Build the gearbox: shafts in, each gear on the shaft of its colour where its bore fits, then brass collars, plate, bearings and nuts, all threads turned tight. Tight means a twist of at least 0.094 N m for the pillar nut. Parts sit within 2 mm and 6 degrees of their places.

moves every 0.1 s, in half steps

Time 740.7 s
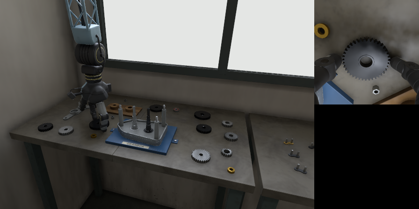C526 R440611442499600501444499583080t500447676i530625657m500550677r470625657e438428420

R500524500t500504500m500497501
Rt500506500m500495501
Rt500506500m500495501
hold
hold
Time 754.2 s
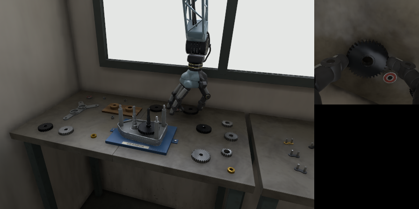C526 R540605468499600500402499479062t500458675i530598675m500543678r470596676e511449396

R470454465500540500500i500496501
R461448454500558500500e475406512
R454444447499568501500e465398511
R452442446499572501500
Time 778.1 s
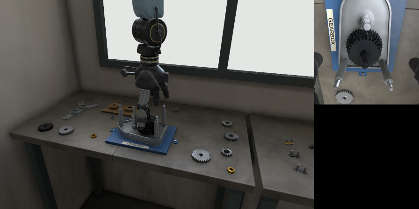C526 R495588422500600503528497596143t500415677i530625657m500581678r470624657e486405403

R519464491500492500500t500510499m500490499
R522462491500492500500t500508500m500490500
R525462488499492499500t500507500m500489500
R526464489499490499500t500506499m500489500
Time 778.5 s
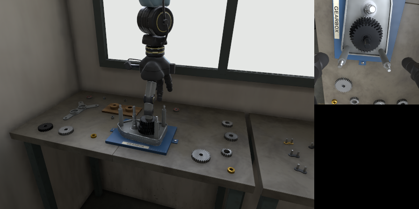C526 R500580420501600503522497598121t500425677i530625657m500569678r470624657e487398399

R528468490499490501500t500506499m500488500
R532470489499490501500t500507499m500488500
R538476486500492500500t500508500m500488500
R539484484500492500500t500508500m500488500
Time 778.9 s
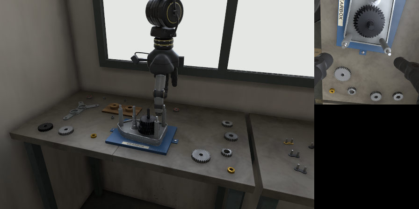C526 R505575418500600503516497599102t500432676i530625657m500557678r470624657e490393395

R539494484500492500500t500509500m500488498e523496486
R540504483500490500500t500509500m500488493
R539514484500490500500t500510500m500488488
R539518484500490500500t500510500m500489484
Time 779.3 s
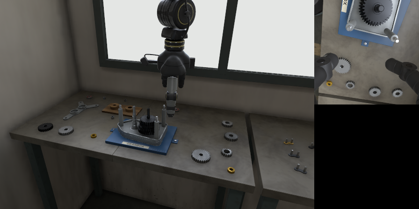C526 R513575415500600503509497600077t500441676i530625657m500541672r470624657e497393392

R538520486500492500500t500510500m500490488
R536522484500492500500t500509497m500497493
R536522487500492500500t500510492m500497498
R538522486500490500500t500511488m500497500
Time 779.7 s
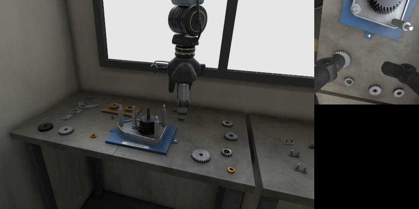C526 R522580412499600503502497600055t500454672i530625657m500532660r470624657e504398389

R536524484500490500500t500511484
R536524484500492500500t500511488
R535524489501492499500t500507496m500498499r500500501
R535524486500492500500t500502504i500496504m500491497r500498502
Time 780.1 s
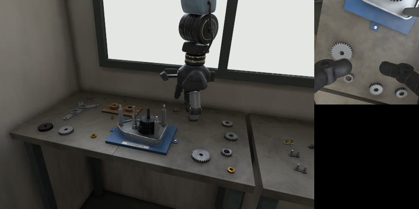C526 R529585409499600503496497600040t500466659i530625657m500529660r470625656e510403387

R535524486500490500500t500496502i500499500m500500499r500500501
R536524487499490499500t500499498i500500499m500502501
R535526486501490499500t500502497i500502498
R535524486501492499500
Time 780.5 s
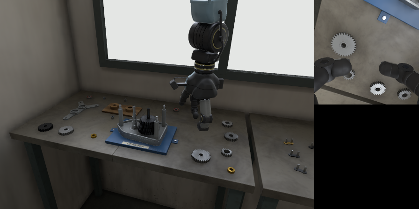C526 R537590406500600503489497599041t500465659i530624657m500529660r470625657e516408384

R536524484500492500500t500503499
R535524486500492500500t500504499m500498499
R535524486500490500500t500502499m500500499
R536524487500490500500m500501500
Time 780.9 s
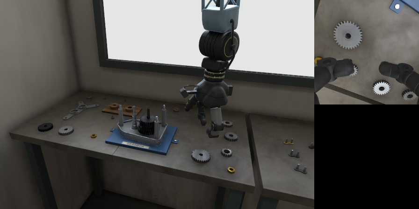C526 R544595403499600502482498598037t500469658i530625657m500529659r470625657e522413381

R536526484500492500500m500501501
R536526487501492499500
R535524486501490499500
R535524486500490500500
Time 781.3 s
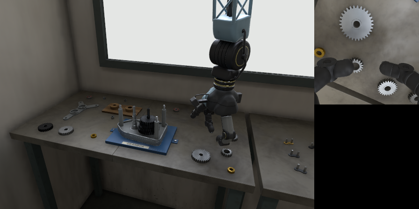C526 R551600401499600502476498597038t500469658i530625657m500530660r470625657e528419377

R533522487500492500500
R531522487500492500500
R526520489501494499500
R524516492501494499500
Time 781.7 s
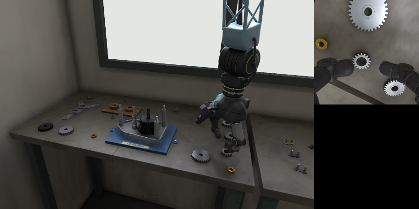C526 R557605398499600502471497596038t500469658i530625657m500530660r470625657e532424374

R518512492500496500500
R513508495500496500500
R508506497
hold
